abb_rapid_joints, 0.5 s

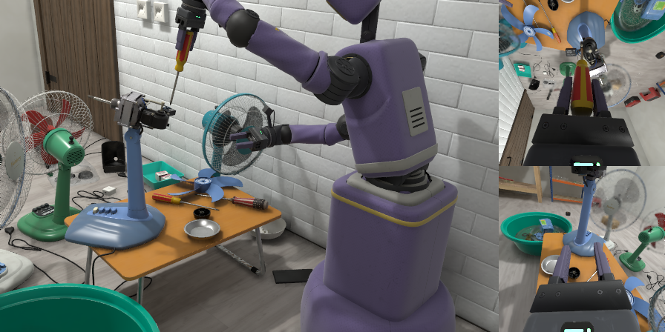R joints 47 -10 -10 53 92 -59 -121, 494 112 520, 30 95 0, 91 -28 31, 36. L joints 148 43 -101 59 93 -108 -160, 502 302 830, 19 17 -97, -14 98 14, 29. Torso joints 17. Camera -560 1122 1053, 65 -66 -39, -70 -71 3
T_ROB_R: MoveAbsJ [46.7,-10.3,-10.4,52.8,92.0,-58.6,-120.9], vmax, fine, tool0;
T_ROB_R: g_MoveTo 35.9;
T_ROB_L: MoveAbsJ [148.3,42.7,-100.6,59.2,92.7,-107.7,-160.3], vmax, fine, tool0;
T_ROB_L: g_MoveTo 28.7;
Set_torso [16.9];

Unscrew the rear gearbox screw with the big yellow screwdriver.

T_ROB_L: MoveAbsJ [146.6,44.8,-100.4,62.6,92.0,-105.6,-158.6], vmax, fine, tool0;
T_ROB_L: g_MoveTo 0.2;
